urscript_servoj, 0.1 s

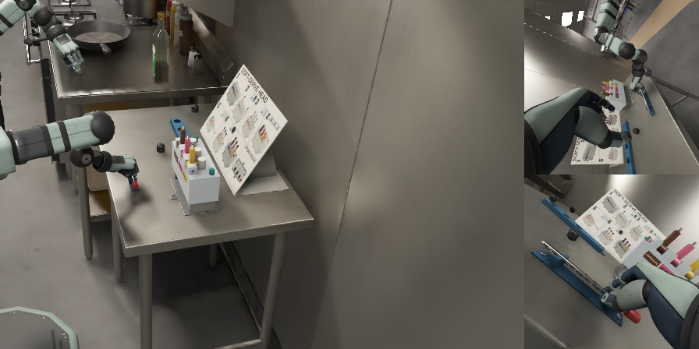R joints 91 -14 59 94 71 60 27, 476 106 875, 36 20 -91, 93 -1 36, 0, tips 13 32 104, 14 46 105, 6 37 56, -8 32 50. L joints 131 102 88 111 83 -42 -139, 351 379 1122, 34 -16 -93, -28 92 -26, 29, tips 13 -11 104, 12 -68 106, 6 -37 62, -8 -34 55. Torso joints 764. Base. Camera 212 -1439 1954, 35 75 -56, 93 -36 10
servoj([1.5876, -0.2494, 1.0256, 1.6370, 1.2346, 1.0406, 0.4721]) # right
rq_move(255) # right
set_thumb([0.013, 0.032, 0.104]) # right
set_index([0.014, 0.046, 0.105]) # right
set_middle([0.006, 0.037, 0.056]) # right
set_ring([-0.008, 0.032, 0.050]) # right
servoj([2.2866, 1.7721, 1.5339, 1.9347, 1.4550, -0.7386, -2.4216]) # left
rq_move(164) # left
set_thumb([0.013, -0.011, 0.104]) # left
set_index([0.012, -0.068, 0.106]) # left
set_middle([0.006, -0.037, 0.062]) # left
set_ring([-0.008, -0.034, 0.055]) # left
set_torso([0.764])
set_base([0.000, 0.000, 0.0000])

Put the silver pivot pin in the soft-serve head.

servoj([1.6065, -0.2307, 1.0412, 1.6690, 1.2590, 1.0364, 0.4883]) # right
rq_move(254) # right
set_thumb([0.014, 0.042, 0.101]) # right
set_index([0.015, 0.037, 0.102]) # right
servoj([2.2869, 1.7725, 1.5341, 1.9362, 1.4547, -0.7384, -2.4205]) # left
set_index([0.013, -0.067, 0.106]) # left
